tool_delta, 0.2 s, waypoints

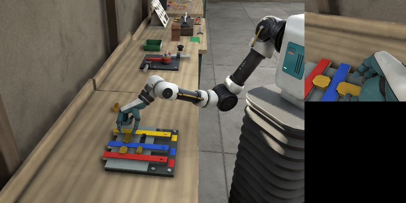R -111 662 911, -9 81 -58, -99 -1 15, 21, tips 15 21 124, 15 71 125, 7 44 74, -10 40 66, -21 39 60. Base. Camera 723, -1 50 87, 100 1 0

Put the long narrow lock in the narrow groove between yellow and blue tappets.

R481516461500500500498t501503500i500496500m500500499r500500498l500500500 B500500500
